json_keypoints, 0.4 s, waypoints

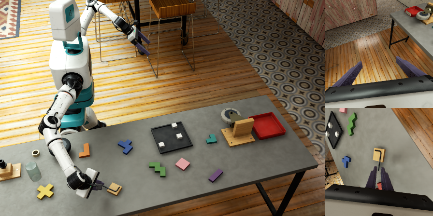R 158 -700 922, 29 41 -87, -51 -70 -50, 15. L 518 226 1086, 66 -9 -74, -14 -99 0, 128. Base. Camera 328 -1626 2342, 11 70 -70, 99 -15 0
{"right": {"points": [123.2, -749.1, 1026.3, 167.0, -687.8, 931.3, 149.1, -712.7, 913.6]}, "left": {"points": [438.2, 237.6, 1174.7, 507.7, 152.9, 1085.9, 528.3, 299.5, 1085.7]}, "base": [0.0, 0.0, 0.000]}

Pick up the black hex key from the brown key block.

{"right": {"points": [141.5, -728.7, 976.5, 185.5, -667.5, 881.5, 167.6, -692.3, 863.7]}, "left": {"points": [438.3, 237.5, 1174.7, 507.7, 152.9, 1085.9, 528.4, 299.4, 1085.7]}, "base": [0.2, 0.0, 0.000]}
